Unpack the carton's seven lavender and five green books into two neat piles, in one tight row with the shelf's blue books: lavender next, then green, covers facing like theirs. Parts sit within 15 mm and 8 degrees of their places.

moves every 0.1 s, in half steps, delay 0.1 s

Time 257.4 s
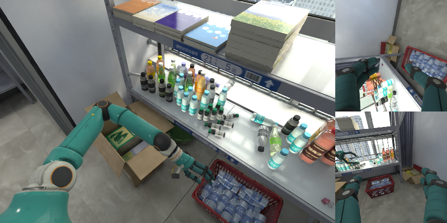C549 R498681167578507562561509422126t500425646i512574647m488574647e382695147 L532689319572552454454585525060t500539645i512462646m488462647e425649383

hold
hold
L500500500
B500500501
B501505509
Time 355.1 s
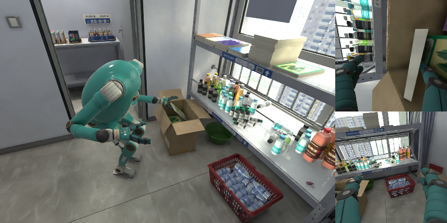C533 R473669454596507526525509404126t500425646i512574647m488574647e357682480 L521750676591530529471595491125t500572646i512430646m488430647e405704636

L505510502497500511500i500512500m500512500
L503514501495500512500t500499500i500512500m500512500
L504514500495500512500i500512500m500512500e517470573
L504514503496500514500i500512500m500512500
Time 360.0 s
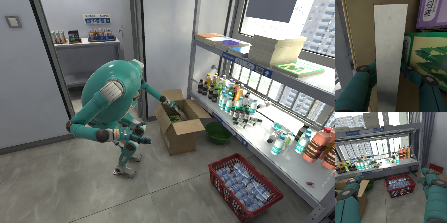C533 R473669454596507526525509404126t500425646i512574647m488574647e357682480 L532769679572565523438576480014t500524645i512493646m488493646e430687677

L483442493
L484428495
L486416496501500497500e484446538
L492404498e488438541
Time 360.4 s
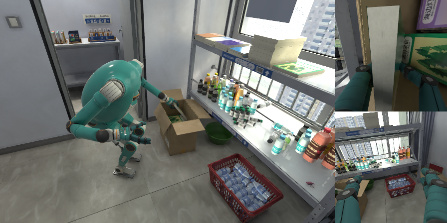C533 R473669454596507526525509404126t500425646i512574647m488574647e357682480 L529758678572565523438576480014t500524645i512493646m488493646e426681682

L496396500503500496500e491434539
L496394500e492432536
L496394497500500496500i500521489e495430532
L499396494500502496500e497428529
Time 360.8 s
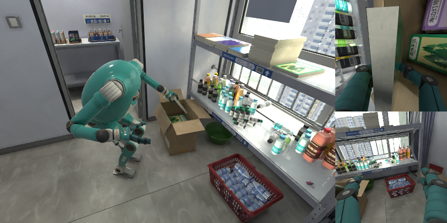C533 R473669454596507526525509404126t500425646i512574647m488574647e357682480 L528736678573564524439577481014t500524645i512493646m488493647e424666691

L504404482503506496500e505436522
L512418467503512496500e513450516
L522436445502520495500e526466511
L533452426502526495500e543478509
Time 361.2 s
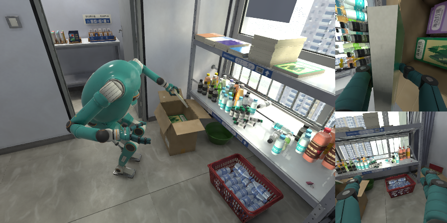C533 R473669454596507526525509404126t500425646i512574647m488574647e357682480 L529714672576563519439578485014t500524645i512492646m488493647e427649697

L539458416500530496500e554480507
L538460414500530496500e557480505
L538462414500530496500e563478503
L539462413500532496500e570474499
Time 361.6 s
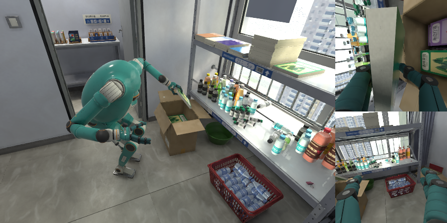C533 R473669454596507526525509404126t500425646i512574647m488574647e357682480 L537706656579561504439580497014t500524645i512493646m488493647e437646698

L539462413500532496500e571474496
L538460414500532496500e570472492
L539460413499532494500e574472485
L539460413499532494500
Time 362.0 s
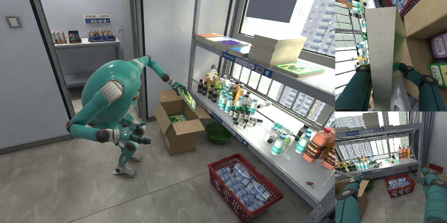C533 R473669454596507526525509404126t500425646i512574647m488574647e357682480 L547697633579558482443581513014t500524645i512492647m488493647e457638697

L540462415500532496500
L540462415498532496500
L539460413498532496500
L539462413498530496500t500472488i500522487m500522488
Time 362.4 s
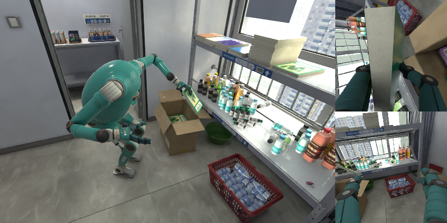C533 R473669454596507526525509404126t500425646i512574647m488574647e357682480 L555691615575556465449583524014t500524645i512492647m488493647e468636694

L528472437498522496500
L511484474
hold
hold
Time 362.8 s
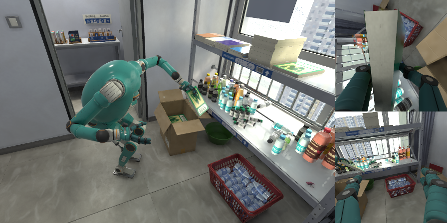C533 R473669454596507526525509404126t500425646i512574647m488574647e357682480 L561685602569555453455584531014t500524645i512493646m488493647e478638689

hold
hold
hold
hold
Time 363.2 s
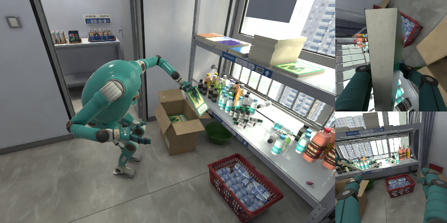C533 R473669454596507526525509404126t500425646i512574647m488574647e357682480 L561685602569554453455584531014t500524645i512493646m488493647e477638689

L501498497
hold
L500496500
hold
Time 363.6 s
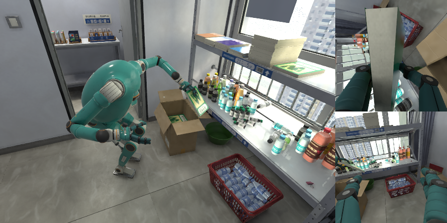C533 R473669454596507526525509404126t500425646i512574647m488574647e357682480 L561685602569554453455584531014t500524645i512493646m488493647e478639689

B500499500
B502497498
B505493494
B508489490
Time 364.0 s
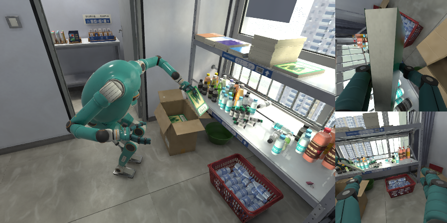C533 R473669453596507526525509404126t500425646i512574647m488574647e357682479 L561685601569554453455584531014t500524645i512493646m488493647e478638689

B510485486
B513481483
B515477480
B517474478
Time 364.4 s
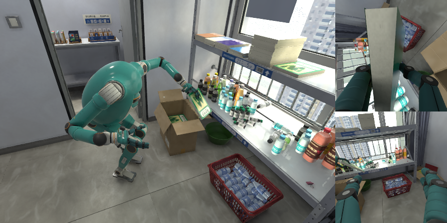C533 R472669444597507522521509403126t500425646i512574647m488574647e357682475 L566685588567554450456584532014t500524645i512493646m488493647e486638679

B519471475
B521468473
B522466471
B523464469
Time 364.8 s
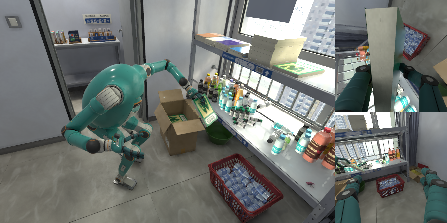C533 R469669425599507514514509401126t500425646i512574647m488574647e356682465 L573685562563554445459584536014t500524645i512493646m488493647e501638658

B523463468
B524462467
B524462467
B524462467
